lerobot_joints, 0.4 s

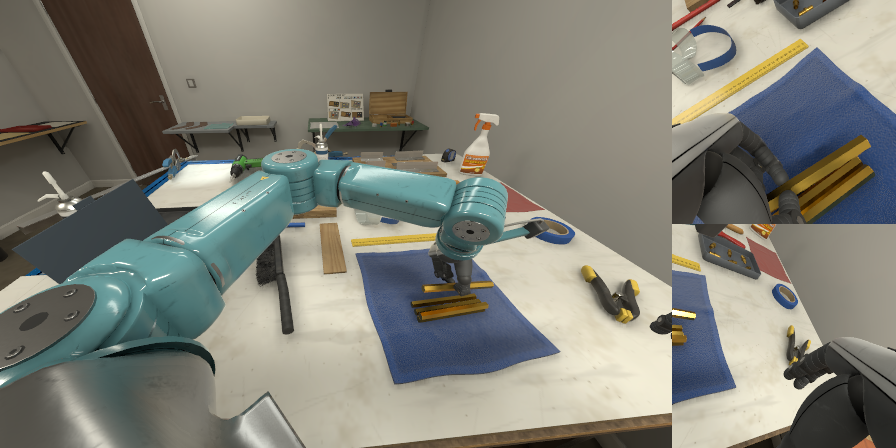R joints 110 39 -79 125 -108 97 -98, 457 -123 186, 0 0 -100, 100 0 0, 96, tips 15 -12 123, 21 106 124, 4 106 125. L joints 100 30 -89 105 71 -93 132, 514 93 71, -3 -40 -92, -59 -73 34, 2, tips 17 -35 107, 18 -58 109, 7 -45 63. Torso joints 287. Base. Head 44 35. Camera 139 61 439, 59 57 -58, 69 -72 0
{"right_j1.pos": 110.3, "right_j2.pos": 39.3, "right_j3.pos": -78.6, "right_j4.pos": 124.7, "right_j5.pos": -108.5, "right_j6.pos": 96.8, "right_j7.pos": -97.6, "right_grip.pos": 100, "right_thumb_x.pos": 15.0, "right_thumb_y.pos": -12.0, "right_thumb_z.pos": 123.1, "right_index_x.pos": 21.2, "right_index_y.pos": 105.6, "right_index_z.pos": 124.3, "right_middle_x.pos": 4.0, "right_middle_y.pos": 106.3, "right_middle_z.pos": 125.3, "left_j1.pos": 99.9, "left_j2.pos": 29.7, "left_j3.pos": -89.1, "left_j4.pos": 104.9, "left_j5.pos": 71.4, "left_j6.pos": -93.0, "left_j7.pos": 131.8, "left_grip.pos": 2, "left_thumb_x.pos": 17.4, "left_thumb_y.pos": -34.8, "left_thumb_z.pos": 106.8, "left_index_x.pos": 18.2, "left_index_y.pos": -58.0, "left_index_z.pos": 108.5, "left_middle_x.pos": 6.5, "left_middle_y.pos": -45.0, "left_middle_z.pos": 62.6, "t1.pos": 287.2, "forward.pos": 0.0, "left.pos": 0.0, "turn_left.pos": 0.0, "pan.pos": 44.0, "tilt.pos": 35.4}

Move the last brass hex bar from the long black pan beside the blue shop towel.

{"right_j1.pos": 110.3, "right_j2.pos": 39.3, "right_j3.pos": -78.6, "right_j4.pos": 124.7, "right_j5.pos": -108.5, "right_j6.pos": 96.8, "right_j7.pos": -97.6, "right_grip.pos": 100, "right_thumb_x.pos": 15.0, "right_thumb_y.pos": -12.0, "right_thumb_z.pos": 123.1, "right_index_x.pos": 21.2, "right_index_y.pos": 105.6, "right_index_z.pos": 124.3, "right_middle_x.pos": 4.0, "right_middle_y.pos": 106.3, "right_middle_z.pos": 125.3, "left_j1.pos": 95.0, "left_j2.pos": 32.2, "left_j3.pos": -91.2, "left_j4.pos": 109.3, "left_j5.pos": 63.0, "left_j6.pos": -88.3, "left_j7.pos": 137.7, "left_grip.pos": 0, "left_thumb_x.pos": 17.6, "left_thumb_y.pos": -42.8, "left_thumb_z.pos": 103.2, "left_index_x.pos": 20.2, "left_index_y.pos": -49.1, "left_index_z.pos": 102.7, "left_middle_x.pos": 6.6, "left_middle_y.pos": -45.1, "left_middle_z.pos": 62.5, "t1.pos": 287.2, "forward.pos": 0.1, "left.pos": -0.1, "turn_left.pos": 0.0, "pan.pos": 43.9, "tilt.pos": 35.4}
